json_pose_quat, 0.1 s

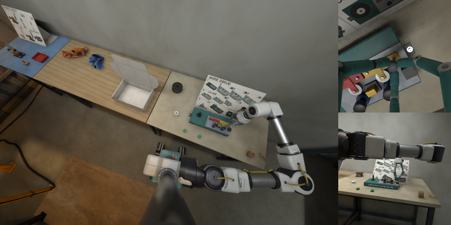R 425 -421 93, 0 0 -100, -93 -37 0, 12, tips 0 -14 199, 9 5 198, -12 6 199. Base. Camera 92 1 955, 35 8 -93, 21 -98 -1
{"arm": {"position": [0.425, -0.421, 0.093], "rotation": [0.002, -0.826, 0.563, 0.000], "gripper": 0.012, "thumb": [0.000, -0.014, 0.199], "index": [0.009, 0.005, 0.198], "middle": [-0.012, 0.006, 0.199]}, "base": [0.000, 0.000, 0.000]}

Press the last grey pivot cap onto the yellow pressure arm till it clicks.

{"arm": {"position": [0.425, -0.423, 0.088], "gripper": 0.000, "thumb": [0.000, -0.007, 0.197], "index": [0.001, 0.000, 0.195], "middle": [-0.001, -0.003, 0.194]}}
